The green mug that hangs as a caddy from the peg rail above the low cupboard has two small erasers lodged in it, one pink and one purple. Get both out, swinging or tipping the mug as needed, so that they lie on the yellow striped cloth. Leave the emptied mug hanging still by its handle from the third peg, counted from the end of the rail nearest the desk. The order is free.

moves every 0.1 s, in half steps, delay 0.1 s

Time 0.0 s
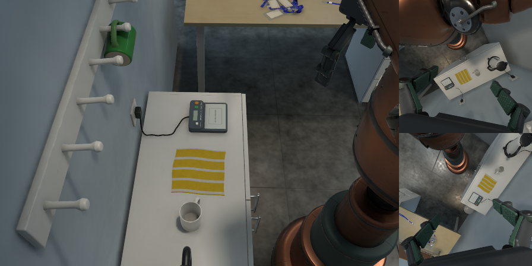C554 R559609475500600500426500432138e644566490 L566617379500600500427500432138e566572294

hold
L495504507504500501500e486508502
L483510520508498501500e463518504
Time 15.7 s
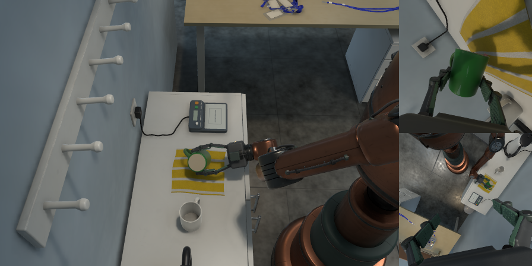C554 R559609475500600500426500432138e644566490 L494794432404528498519560423076e549709376

L489484464485498506500e473478506
L490480462487500506500e470474499
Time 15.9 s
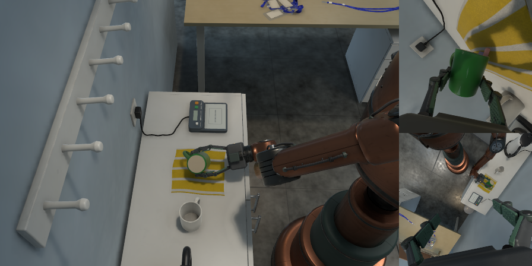C554 R559610475500600500426500432138e644566490 L493794430404527496519557420076e547708377

L490470462491500503500e459468488
L488460462e448460482
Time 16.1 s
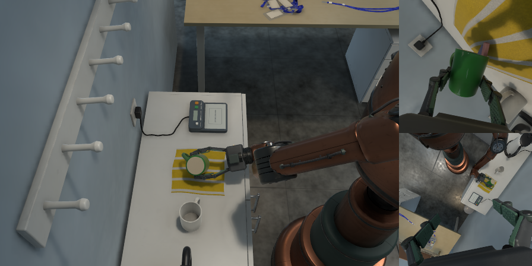C554 R559609475500600500426500432138e644566490 L492792427403525495518554418076e545706377

L489458466500498500500e448458482
L490462472502498500500e455462487
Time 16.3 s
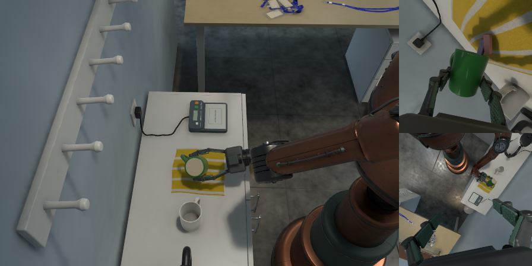C554 R559609475500600500426500432138e644566490 L491790424403525495518552417076e541703375

L495474483e473474494
hold
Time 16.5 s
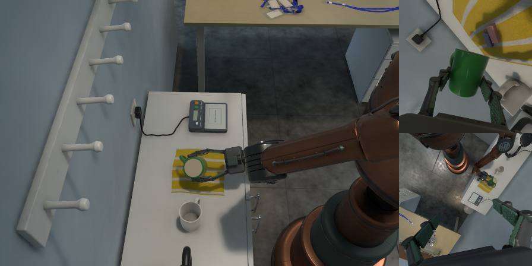C554 R559610475500600500426500432138e644566490 L490787421403525495518553417076e537699374

L501494496
hold
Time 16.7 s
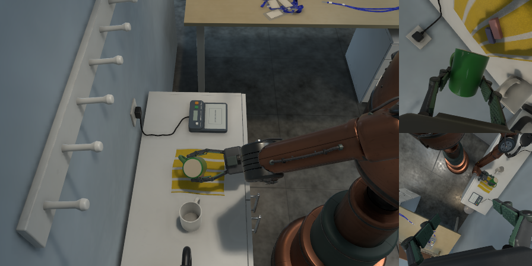C554 R559609475500600500426500432138e644566490 L490785420403525495518553417076e535698374

hold
L501482496506500499500
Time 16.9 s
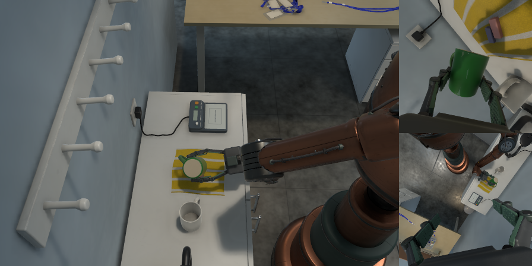C554 R559609475500600500426500432138e644566490 L490785420403525494518553417076e535698374

L501462494510500498500
L498428488521500495500e437432474
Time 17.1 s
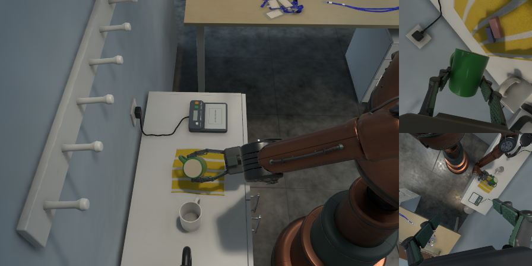C554 R559610475500600500426500432138e644566490 L490784420403525495518554418076e535697373

L495400481528500492500e423410462
L491376478533500495500
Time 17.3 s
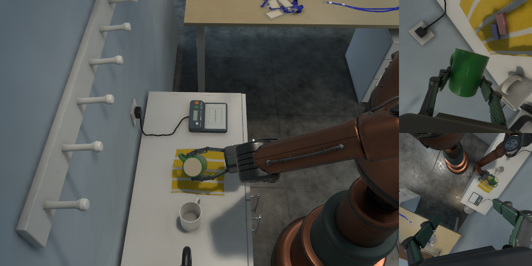C554 R559610475500600500426500432138e644566490 L490779419404527497519558421076e531694371

L488362476539500498500
L483358479541502508500
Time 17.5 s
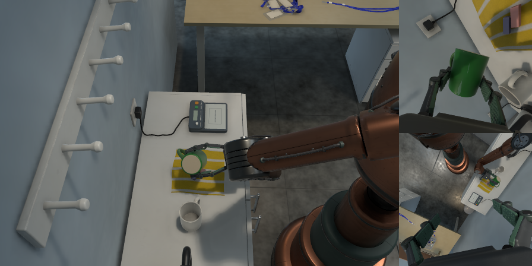C554 R559610475500600500426500432138e644566490 L489769417405530499521565426076e524685367

L476362482542502519500
L472372487540504530500
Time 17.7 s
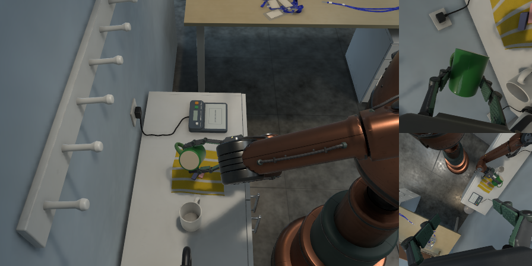C554 R559610475500600500426500432138e644566490 L488758416404529503520573434076e519678361

L469384491539502536500
L471392493536502540500e494488471
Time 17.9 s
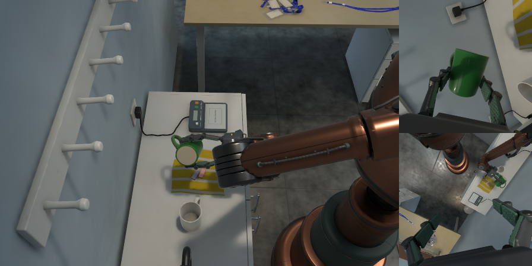C554 R559609475500600500426500432138e644566490 L485748415402521507513581443076e516673357

L470394495536502540500
L471394493534504540500
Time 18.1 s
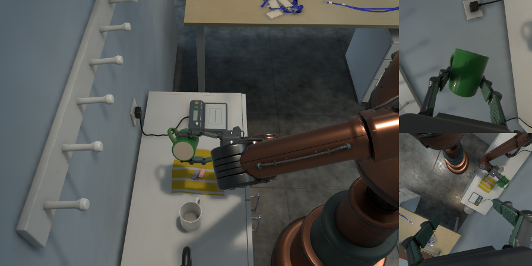C554 R559610475500600500426500432138e644566490 L483739415401510509504587451076e516671355

L471394493534504540500e495490479
L470396495534504540500e503504466
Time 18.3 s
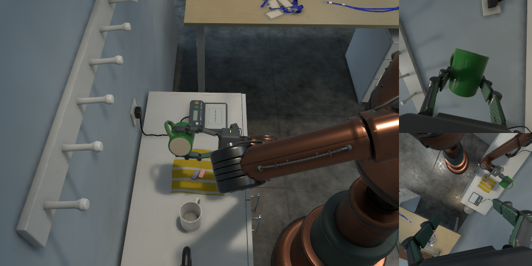C554 R559609475500600500426500432138e644566490 L480731414401498510494592460076e515671353

L471396493534502540500e511520455
L471396493534502540500e516526450
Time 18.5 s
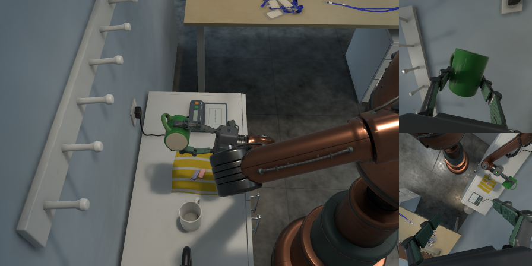C554 R559610475500600500426500432138e644566490 L478723414401487510484594469076e515670351

L471396491534504540500e515524456
L471396491534504540500e512518463
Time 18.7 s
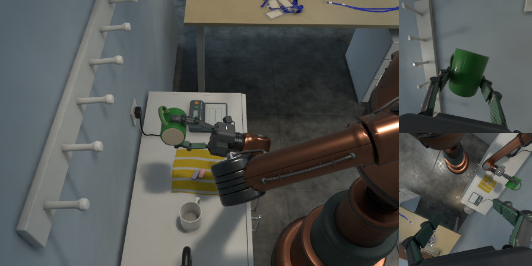C554 R559609475500600500426500432138e644566490 L475715413403476508474594478076e516672347

L471396491534504540500e510516473
L473398494534504540500e509514483
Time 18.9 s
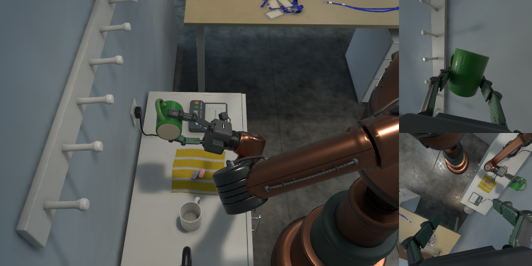C554 R559610475500600500426500432138e644566490 L472707412407465506464593488076e517674343

L473396494534504540500e508512489
L473396492534504540500e505508497
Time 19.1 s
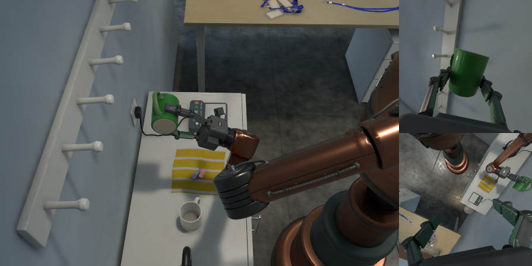C554 R559609475500600500426500432138e644566490 L470699412411454503454589497076e518675342

L473396492534504540500e504508501
L473394494533504537500e502504502
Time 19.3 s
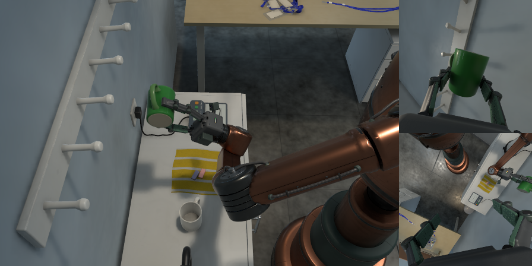C554 R559609475500600500426500432138e644566490 L468690411417445499445583506076e519676341

L470390495529502533500e504508501
L468384497523502524500e504504486
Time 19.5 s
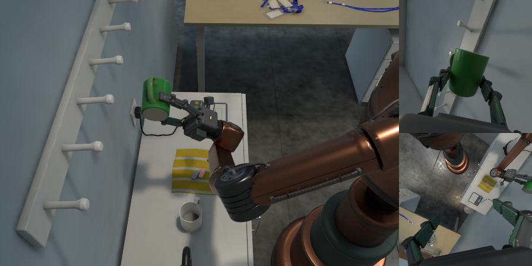C554 R559610475500600500426500432138e644566490 L465682411423437494437576514076e519676341

L468386497e506502475
L464400498505502509500e504500472
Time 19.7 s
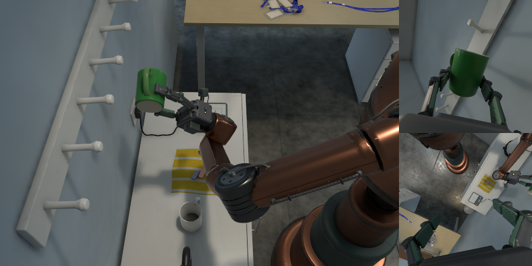C554 R558610475500600500426500432138e644566490 L462673411427433490432571519076e519677341

L462422498501500504500e503500480
L460452500e501500492
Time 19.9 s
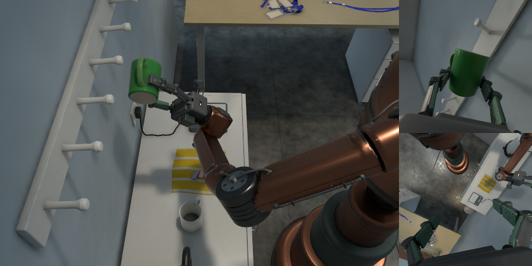C554 R559609475500600500426500432138e644566490 L459665410428432489431570520076e519677339

L461474502
L473490502
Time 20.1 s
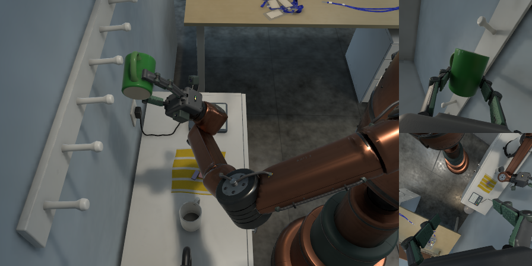C554 R559609475500600500426500432138e644566490 L456661410428431489430569520076e520677338

hold
hold
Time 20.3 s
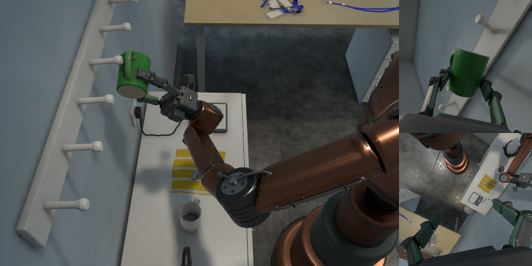C554 R558610475500600500426500432138e644566490 L453661411429431489430569519076e520677338

hold
hold
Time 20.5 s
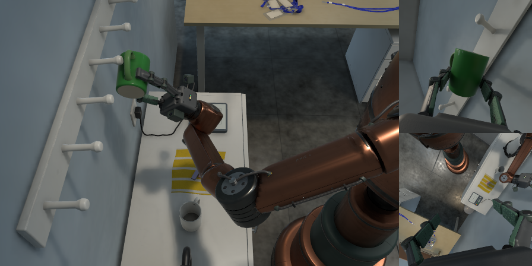C554 R559609475500600500426500432138e644566490 L453661411428431489430569520076e519677338

hold
hold
hold
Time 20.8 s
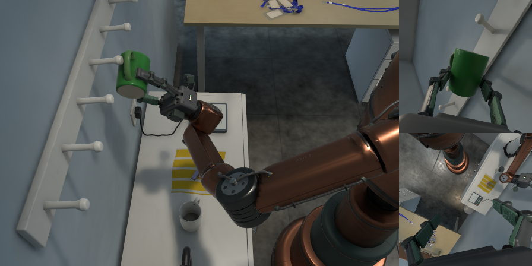C554 R559609475500600500426500432138e644566490 L453661411428431489430569520076e520677338

L502496500
hold
L502496502
hold
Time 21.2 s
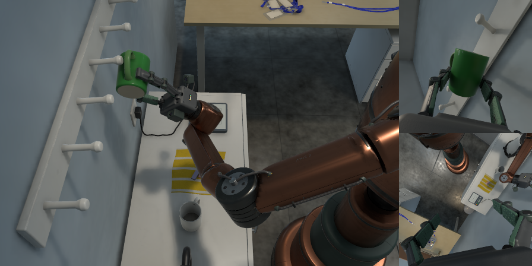C554 R559609475500600500426500432138e644566490 L453661411428431489430569520076e519677338

hold
hold
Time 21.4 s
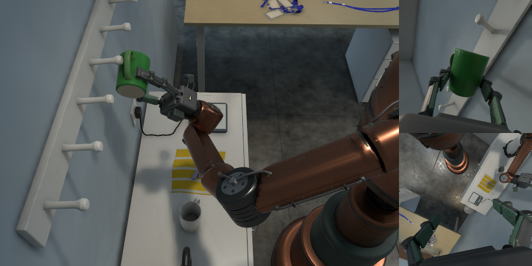C554 R559610475500600500426500432138e644566490 L453661411428431489430569520076e519677338

hold
L500498500
L494498499
L490498500
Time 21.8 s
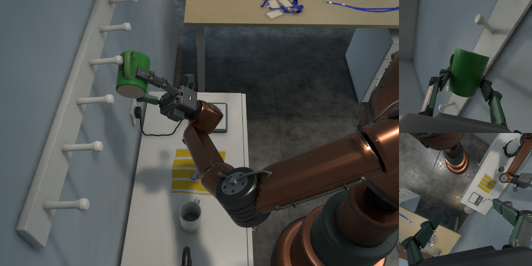C554 R559609475500600500426500432138e644566490 L453661411428431489430569520076e519677338

L486496500
L486496500
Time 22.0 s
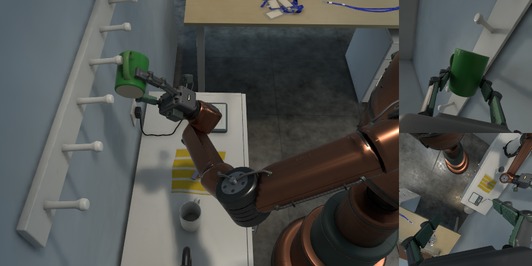C554 R559610475500600500426500432138e644566490 L452661411428431489430569519076e519677339

L486496500
L486498500
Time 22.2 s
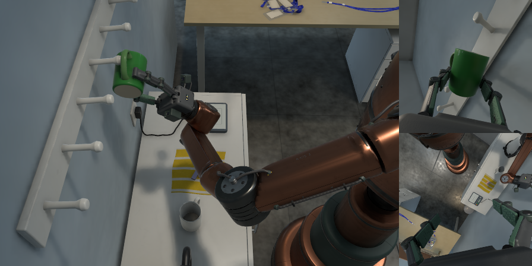C554 R559610475500600500426500432138e644566490 L451661411428431489430569520076e519677339

L486498502
L486498502
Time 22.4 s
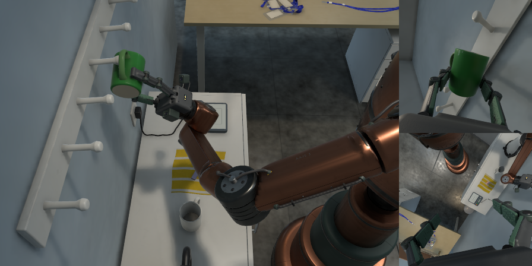C554 R559609475500600500426500432138e644566490 L450661411429431489430569520076e519676339

L486496502
L486496500
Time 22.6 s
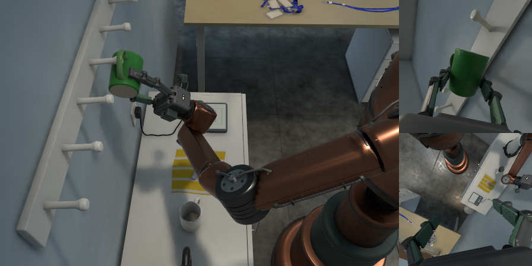C554 R559610475500600500426500432138e644566490 L448661411428431489430569520076e519676340

L486496500
L486498500
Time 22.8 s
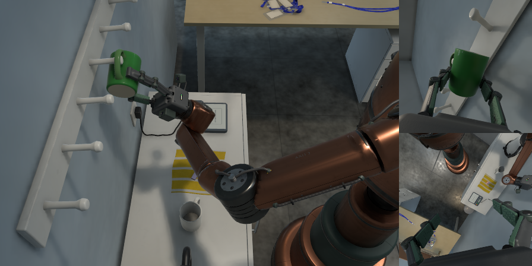C554 R559610475500600500426500432138e644566490 L447661411428431489430569520076e519676340

L486498500
L486498500
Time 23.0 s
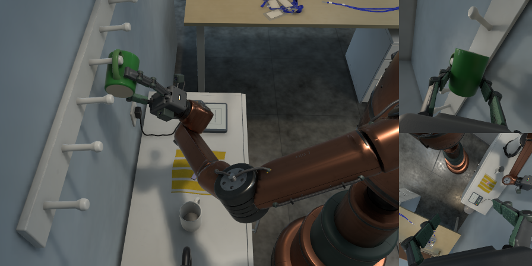C554 R559609475500600500426500432138e644566490 L446661411428431489430569520076e519676341

L486498500
L488498500
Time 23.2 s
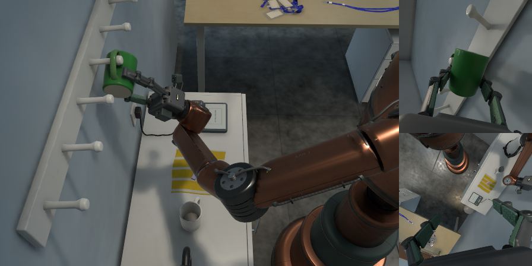C554 R559610475500600500426500432138e644566490 L445661411428431489430569519076e519676341

L488498500
L488500500
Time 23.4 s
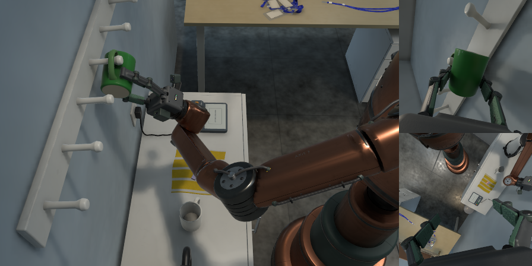C554 R559610475500600500426500432138e644566490 L444661411428431489430569520076e519676342

L488502502
L488504502
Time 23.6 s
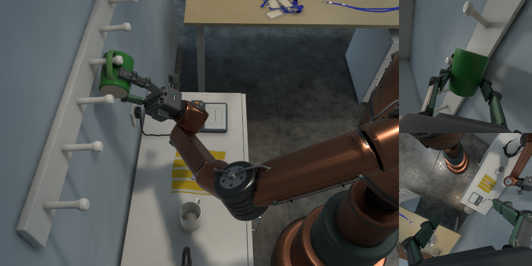C554 R559609475500600500426500432138e644566490 L442661411428431489430569520076e519676342

L488504502
L488506500
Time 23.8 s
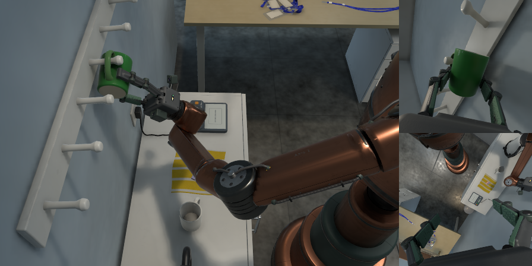C554 R559610475500600500426500432138e644566490 L441662411429431489430569519076e519676343

L490508500
hold
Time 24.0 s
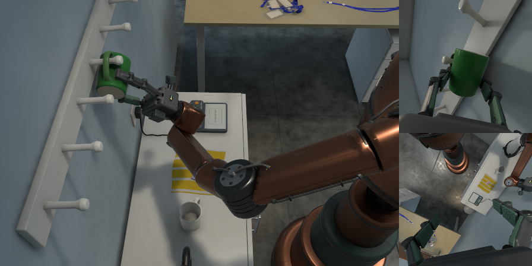C554 R559610475500600500426500432138e644566490 L440662411428431489430569520076e519677343

hold
L500500500
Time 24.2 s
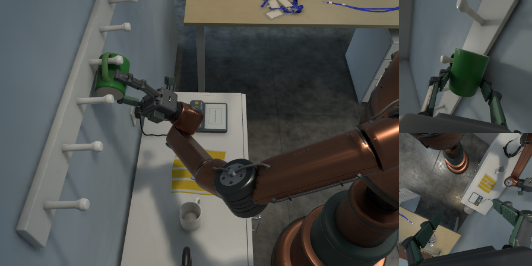C554 R559609475500600500426500432138e644566490 L440663411429431489430569520076e519677344

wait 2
L502500500500500500522
hold
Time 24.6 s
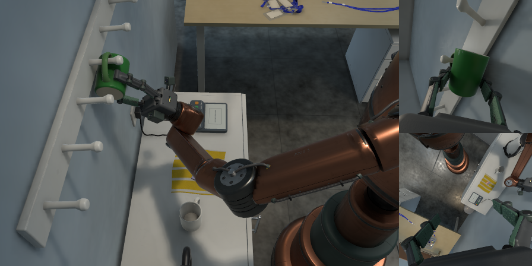C554 R559609475500600500426500432138e644566490 L439663411428431489430569520076e519677344

hold
hold
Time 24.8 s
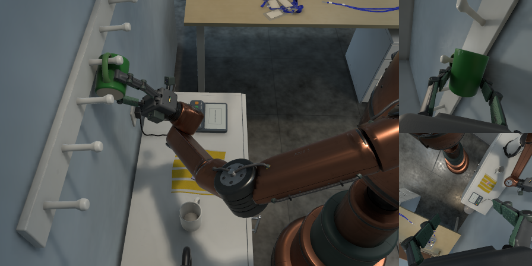C554 R559609475500600500426500432138e644566490 L440663411428431489430569520081e519677344

hold
hold
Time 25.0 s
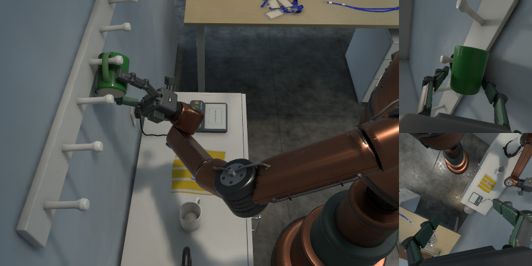C554 R559609475500600500426500432138e644566490 L440663411428431489430569520097e519677344

L504504501
L516514502
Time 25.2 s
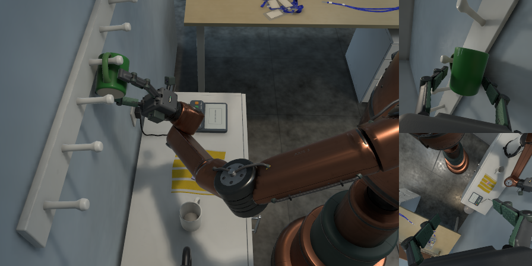C554 R559609475500600500426500432138e644566490 L440663411428431489430569520098e519677344

L530528505
L543540507
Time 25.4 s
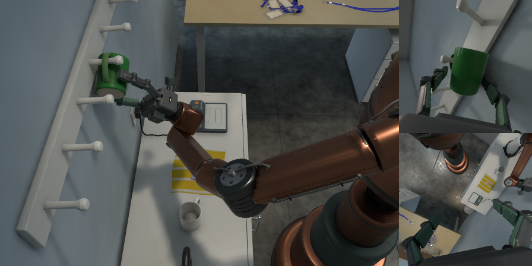C554 R559609475500600500426500432138e644566490 L440664411428431489430569520098e519678344

L555552509
L571566511
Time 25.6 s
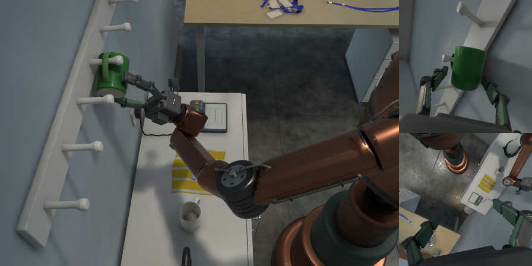C554 R559609475500600500426500432138e644566490 L443667412428431489430569520098e520679344

L583578515e535556508
L585580515e545570507
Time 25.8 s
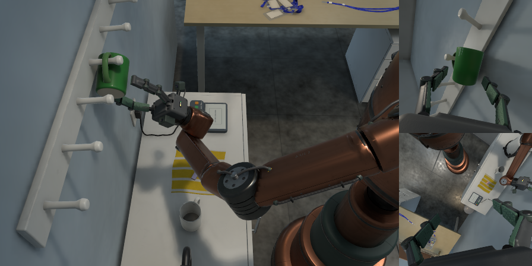C554 R559609475500600500426500432138e644566490 L448671413428431489431569520098e522682345

L577572512e552574506
L559556509e546562503
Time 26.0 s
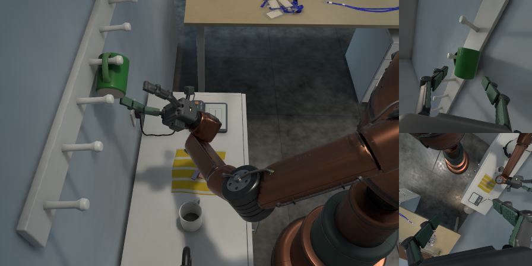C554 R559609475500600500426500432138e644566490 L455678414428431489431569520098e525687345

L540536506500500502500e534542501
L522520503
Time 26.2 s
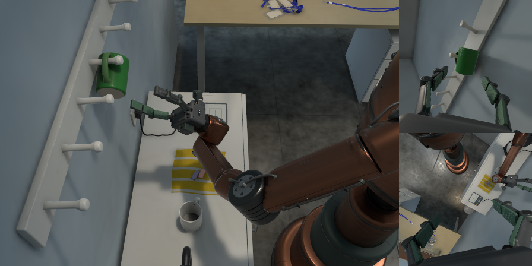C554 R559610475500600500426500432138e644566490 L460683415428431489431569520098e529693345

hold
hold
